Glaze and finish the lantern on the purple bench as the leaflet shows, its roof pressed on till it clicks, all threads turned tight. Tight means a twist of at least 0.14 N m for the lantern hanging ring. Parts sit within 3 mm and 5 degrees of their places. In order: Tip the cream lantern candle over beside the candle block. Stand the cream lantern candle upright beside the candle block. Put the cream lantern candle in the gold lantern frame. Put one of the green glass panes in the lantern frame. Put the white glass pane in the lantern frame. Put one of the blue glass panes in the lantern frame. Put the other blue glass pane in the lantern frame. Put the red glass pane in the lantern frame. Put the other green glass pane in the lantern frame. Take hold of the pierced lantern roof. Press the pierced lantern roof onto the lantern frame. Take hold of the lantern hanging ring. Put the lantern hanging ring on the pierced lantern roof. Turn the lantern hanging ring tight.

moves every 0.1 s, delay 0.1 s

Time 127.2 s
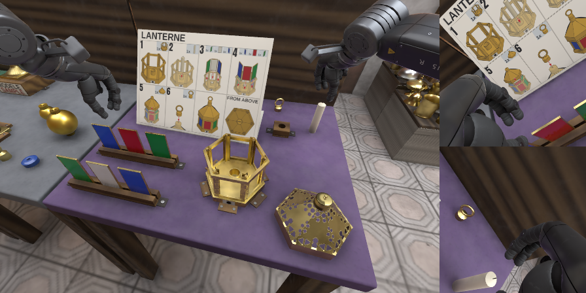C545 R576577381519598507496494600040t515519625i524575625m506574626r490540566l479539559e602533282 L437570354500600500476500403019t515471625i524436626m506436625r490460566l479461560e381543272 E506532

R506505502496507514500
R505506501497506511500
R502505500498504507500
hold
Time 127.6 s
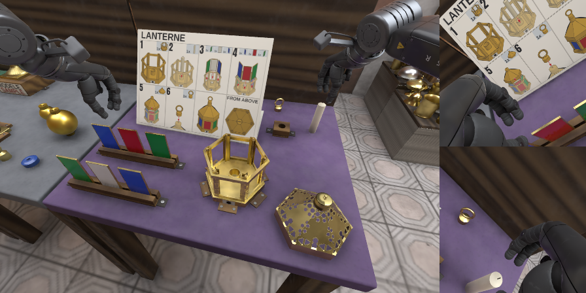C545 R578579382501600500506500600040t515519625i524575625m506574626r490540566l479539559e602536283 L437570354500600500476500403019t515471625i524436626m506436625r490460566l479461560e381543272 E506532

hold
hold
R501499498
R501503498
R501511498
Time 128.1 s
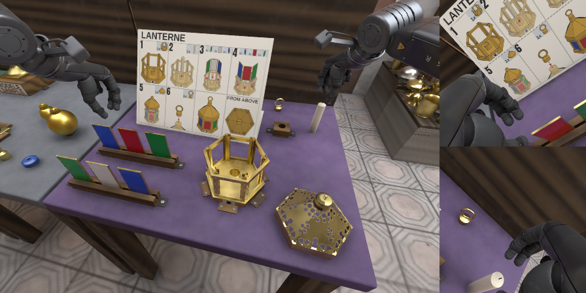C545 R578579382500600500507500600040t515519625i524575625m506574626r490540566l479539559e602537283 L437570354500600500476500403019t515471625i524436626m506436625r490460566l479461560e381543272 E506532

R500519498t500506500i500495500m500495500
R500524498
R500523498i500495500m500495500
R501518499t500505500i500495500m500494500
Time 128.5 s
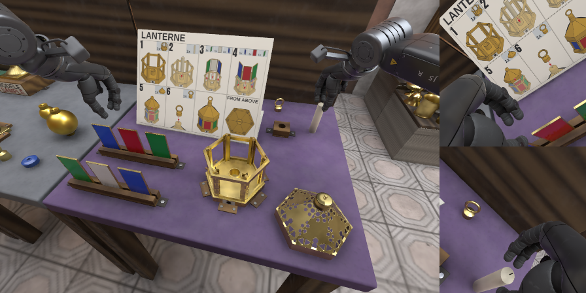C545 R577589382500600500507500600030t515525625i524570625m506569626r490540566l479539559e604540283 L437570354500600500476500403019t515471625i524436626m506436625r490460566l479461560e381543272 E506532

R501510499t500505500i500495500
Rt500505500i500495500m500494500
Rt500505500i500494500m500494500
Rt500505500i500494500m500494500
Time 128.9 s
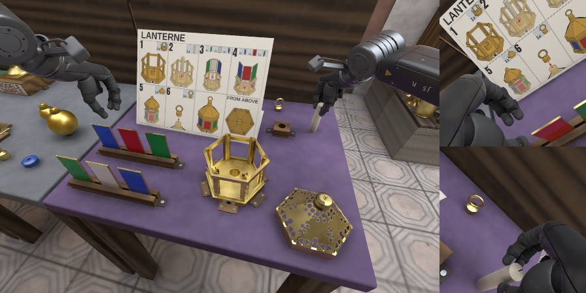C545 R578591382500600500507500600019t515530625i524564626m506564626r490540566l479539559e604542283 L437570354500600500476500403019t515471625i524436626m506436625r490460566l479461560e381543272 E506532

Rt500501500i500494500m500499500
Rt500506498i499498499m500497498
Rt501514496i499495498m500494497r500500498l500500498
Rt502519494i499494497m500492496r500500497l501500497
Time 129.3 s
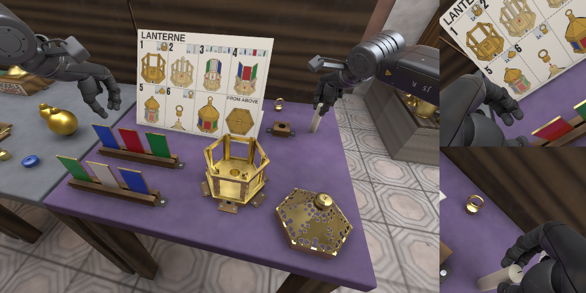C545 R578591382500600500507500600016t515530625i524561626m506561626r490540566l479539559e604542283 L437570354500600500476500403019t515471625i524436626m506436625r490460566l479461560e381543272 E506532

Rt501517495m500492497
Ri498492498r500500497l501501497
Rr500500497
R501497499m500491497l500500498
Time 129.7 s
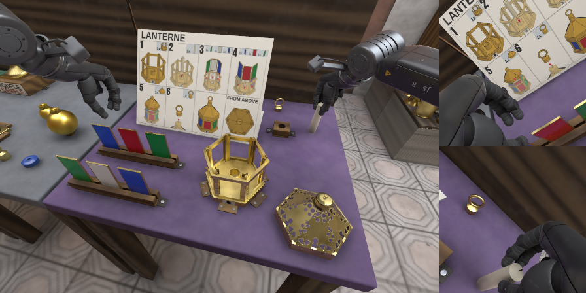C545 R577591382500600500507500600014t515532625i524561626m506561626r490540562l479540556e604542283 L437570354500600500476500403019t515471625i524436626m506436625r490460566l479461560e381543272 E506532

R500487498i499492497r500500497l500500498
R497476496
R485469488r500501497l500501498
R473469478e502478492
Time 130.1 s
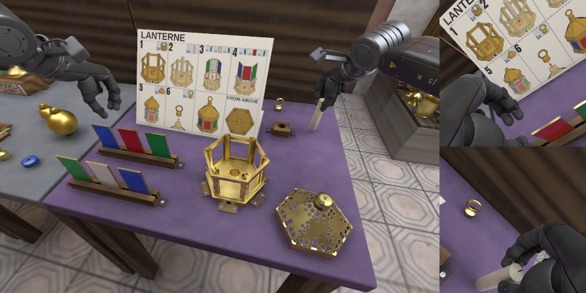C545 R575584380500600500507500600014t515532625i524561625m506561626r490541559l479540553e604538282 L437570354500600500476500403019t515471625i524436626m506436625r490460566l479461560e381543272 E506532

R463470471t501517494m499491496r500501498l500501498
R460472468t501519493i498491497m499490495
R458474468t502521493i498490497m499489495r499501499l500501499
R459475468t502522492r499501499
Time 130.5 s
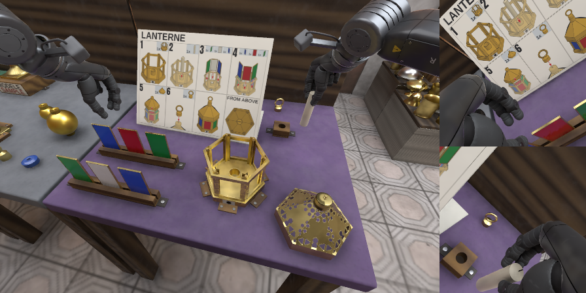C545 R562575370500600501507499600014t516532624i524561625m506561626r491541557l479541551e605531279 L437570354500600500476500403019t515471625i524436626m506436625r490460566l479461560e381543272 E506532

R459474468
R459474468r500501499
R459475468
R459476467
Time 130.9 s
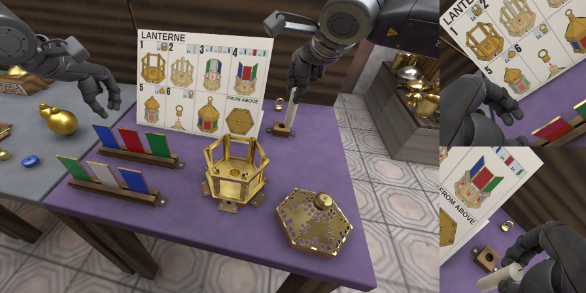C545 R543564356500600501507499600014t516532624i524561626m505561626r490543556l478542551e601521277 L437570354500600500476500403019t515471625i524436626m506436625r490460566l479461560e382543272 E506532

R458480466e482479499
R456486465
R455492465
R456498466
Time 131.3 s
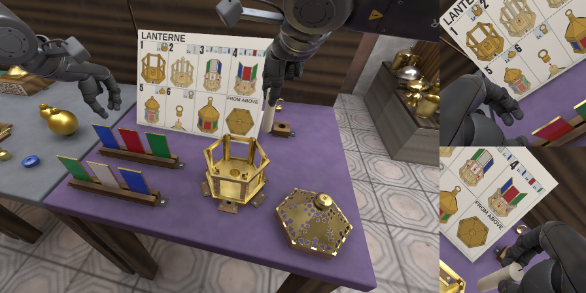C545 R528558344500600500507500600014t516532624i524561626m505561626r490543556l478542551e595515277 L437570354500600500476500403019t515471625i524436626m506436625r490460566l479461560e382543272 E506532

R461511469
R467524474
R480537483
R493541493
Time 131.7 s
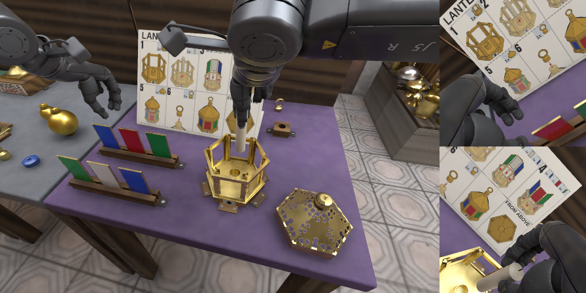C545 R513564333500600500507500600013t516532624i524561626m505561626r490543556l478542551e587512280 L437570354500600500476500403019t515471625i524436626m506436625r490460566l479461560e382543272 E506532

R501536498e500513508
R501524499e499508505
R500511498
hold
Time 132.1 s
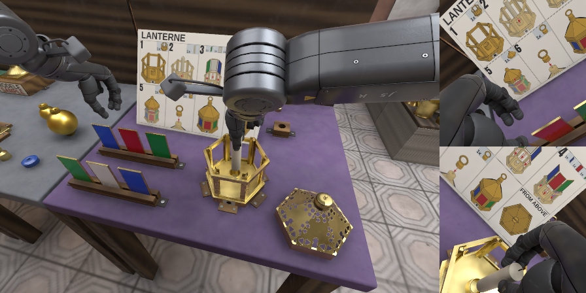C545 R512577332500600500507500600013t516532624i524561626m505561626r490543556l478542551e585516283 L437570354500600500476500403019t515471625i524436626m506436625r490460566l479461560e382542272 E506532

R501499499t501521492i498489496
hold
hold
hold
R500505499
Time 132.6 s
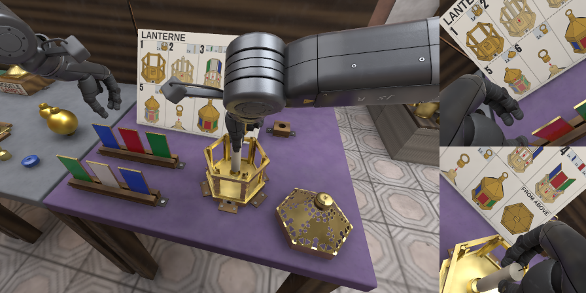C545 R512578332500600500507500600013t516532624i524561625m505561625r490543556l478542551e586517283 L437570354500600500476500403019t515471625i524436626m506436625r490460566l479461560e382542272 E506532

R500510500501500501500
R500514500
R501511499
R501507499
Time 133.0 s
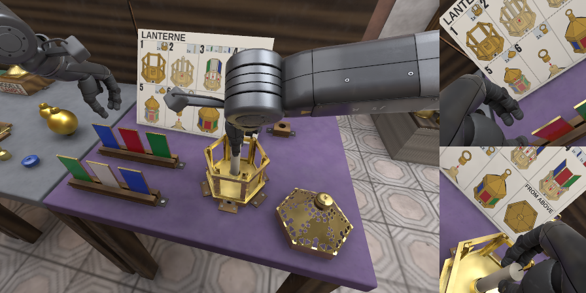C545 R512582332500600501507499600013t516532624i524561625m505561625r490543556l478542551e586519284 L437570354500600500476500403019t515471625i524436626m506436625r490460566l479461560e382543272 E506532

hold
hold
hold
R501503499
R501507499
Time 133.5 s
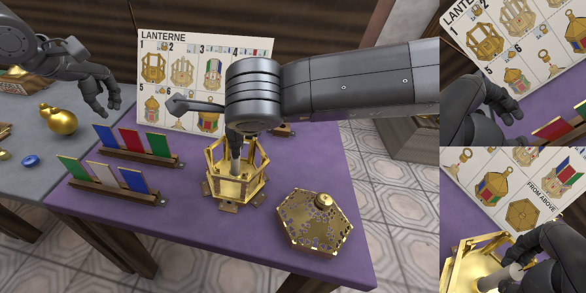C545 R512583332499600501507499600013t516532624i524561625m505561625r490543556l478542551e586520285 L437570354500600500476500403019t515471625i524436626m506436625r490460566l479461560e382542272 E506532

R501508498
R501506499t500516495i498492497m500492497
R501503499t500505499i499497499m500497499
R501501499t500499500i500501500m500501500
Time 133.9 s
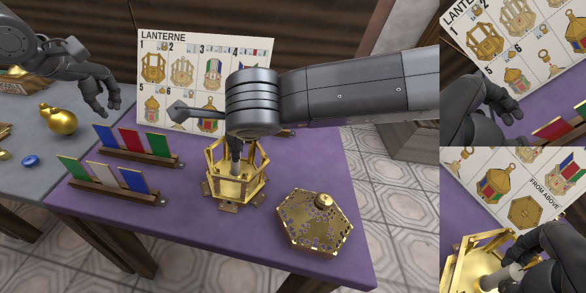C545 R512587332499600501507499600014t516532624i524561625m505561626r490543556l478542551e585521285 L437570354500600500476500403019t515471625i524436626m506436625r490460566l479461560e382542272 E506532

Rt500499500i500501500m500501500
Rt500499500i500502500m500502500
Rt500498500i500502500m500502500
Rt500495500i500506500m500506500r500499501l500499501
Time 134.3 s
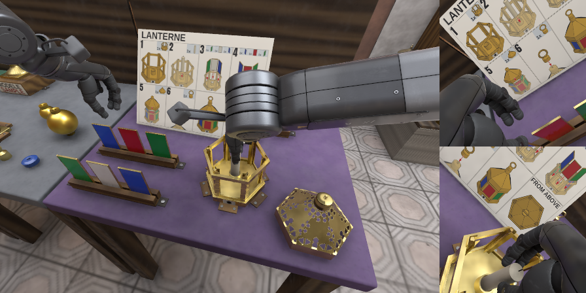C545 R512587332499600501507499600018t515530625i524563626m505563626r490543556l478542551e585521285 L437570354500600500476500403019t515471625i524436626m506436625r490460566l479461560e382542272 E506532

Rt500492500i500509500m500509500r500497503
Rt500494500i500507500m501507500r500498506l501498505
Rr500499504l501499504
Rr500500503l501498504
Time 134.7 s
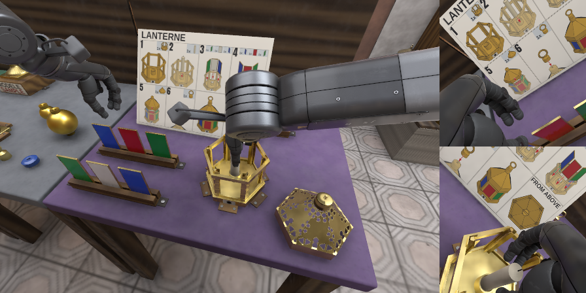C545 R512587332499600501507499600034t515523625i524571626m506571626r490540560l479540554e585521285 L437570354500600500476500403019t515471625i524436626m506436625r490460566l479461560e382543272 E506532

Rr500500502l500499504
Rr500500502l500500504
Rr500500502
Rr500500502
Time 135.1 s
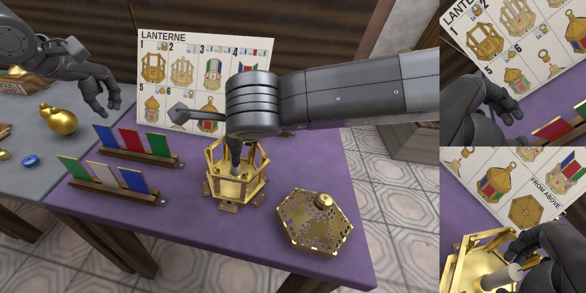C545 R512587332499600501507499600035t515522625i524572626m506572626r490540564l478539559e585521285 L437570354500600500476500403019t515471625i524436626m506436625r490460566l479461560e382542272 E506532

Rr500500502
Rr500500502
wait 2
R500488499
R502475498t500498500i499502500m500502500
R507461497t500493500i499507500m500507500
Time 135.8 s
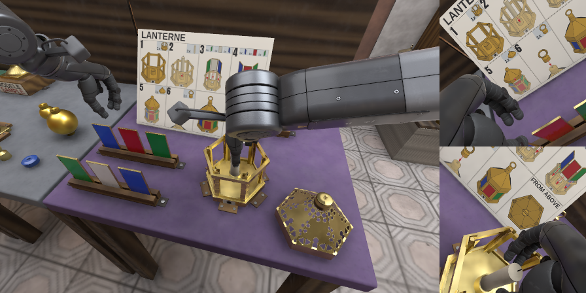C545 R512586332499600501507499600035t515522625i524572626m506572626r490540566l479539560e585521285 L437570354500600500476500403019t515471625i524436626m506436625r490460566l479461560e382543272 E506532

R516458496
R532468494i500504500
R547483491e539495476 L503499499
R555492489500501500500e545501473 L511502497
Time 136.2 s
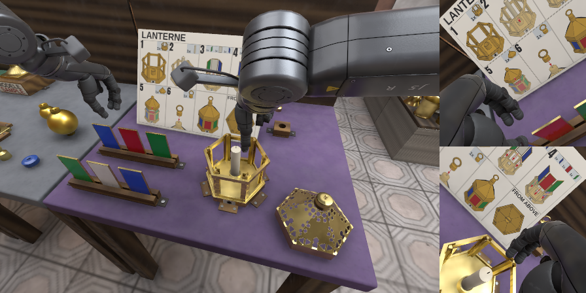C545 R518572331499600501507499600048t515516625i523578626m506578626r490540566l479539560e592515279 L437570354500600500476500403019t515471625i524436626m506436625r490460566l479461560e382542272 E506532

R556493488 L521506494
R556494488 L533511491
R556494489 L541515490
R556493489499501499500 L544516489
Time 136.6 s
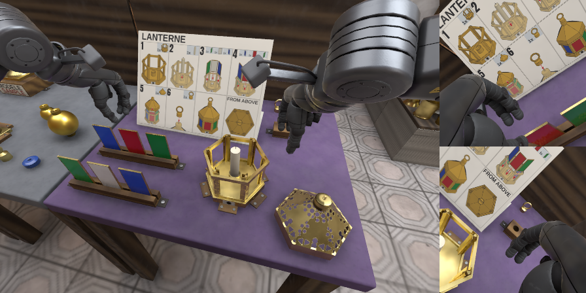C545 R539570327499600501508499600048t515515625i523578626m506579626r490540566l479539560e611518268 L444573353500600500476500403019t515471625i524436626m506436625r490460566l479461560e383543275 E506532

R555493489e535513463 L540514490
R555493488e533515461 L530510492
R556493488500501500500e530518460 L520506494
R556492488 L510502496e504498504
